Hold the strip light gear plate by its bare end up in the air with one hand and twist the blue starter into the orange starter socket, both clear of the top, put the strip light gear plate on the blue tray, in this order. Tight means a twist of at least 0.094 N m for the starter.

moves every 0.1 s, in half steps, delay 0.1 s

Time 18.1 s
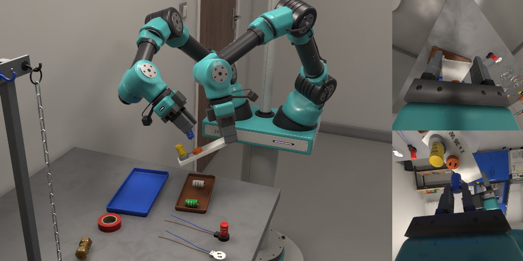C524 R503635541571566477527505596020 L530644546525595481513478403060

L498500502
hold
hold
R503506497
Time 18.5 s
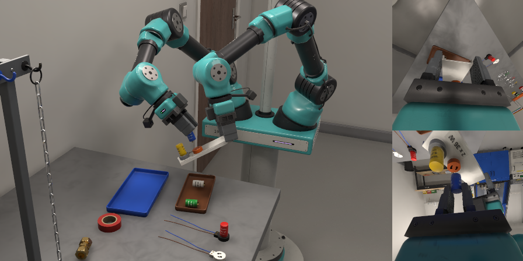C524 R503635541571566476528505596020 L530644547525595481515476404060

R507512494500500498500
R510516491502498498500
R509516494502498498500
R507514494
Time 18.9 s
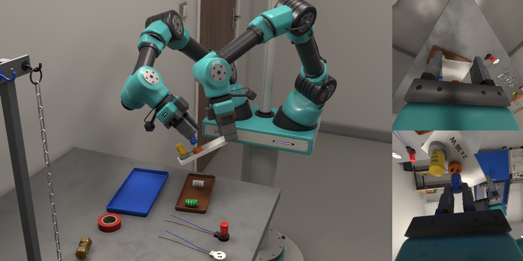C524 R505638539572565478527504596020 L530644547525595481515476404060

R503508497
hold
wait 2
R502502500
R502504500
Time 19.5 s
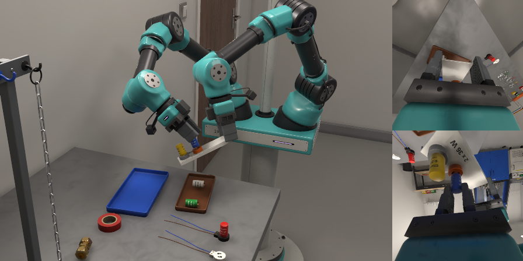C524 R506639539572565477527504596020 L530644547525595481515476404060

R502504500
R502504500
R504506499
R504506499
